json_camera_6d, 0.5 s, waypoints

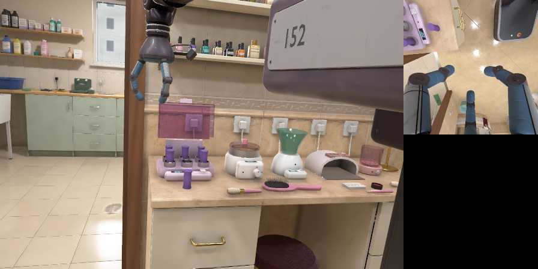R -124 -101 747, -7 98 19, -40 14 -90, 62, tips 0 -43 147, 32 19 147, -33 18 147. Camera 387, 7 -98 -20
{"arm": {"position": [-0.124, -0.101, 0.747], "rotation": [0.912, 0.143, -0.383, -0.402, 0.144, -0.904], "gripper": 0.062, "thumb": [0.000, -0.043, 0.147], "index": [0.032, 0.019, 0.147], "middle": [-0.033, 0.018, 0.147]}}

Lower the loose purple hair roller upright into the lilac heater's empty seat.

{"arm": {"position": [-0.060, -0.123, 0.877], "rotation": [0.737, 0.180, -0.652, -0.673, 0.100, -0.733], "gripper": 0.040, "thumb": [0.000, -0.030, 0.145], "index": [0.020, 0.011, 0.143], "middle": [-0.019, 0.011, 0.143]}}
